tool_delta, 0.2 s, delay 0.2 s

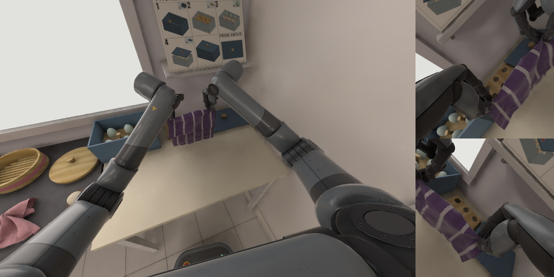R 10 399 568, 1 100 0, -54 1 84, 1, tips 17 34 124, 24 51 124, 6 52 124, -14 43 56. L -166 399 503, 0 100 0, 7 0 -100, 0, tips 17 -33 123, 24 -48 124, 6 -48 123, -14 -43 56. Base. Camera 1456, 0 74 67, 100 0 0

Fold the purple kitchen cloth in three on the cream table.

R513449540501501500499t501514496i500495498m500495498r500500500 L512550540499500500500t502487496i499507497m500503499r500501501
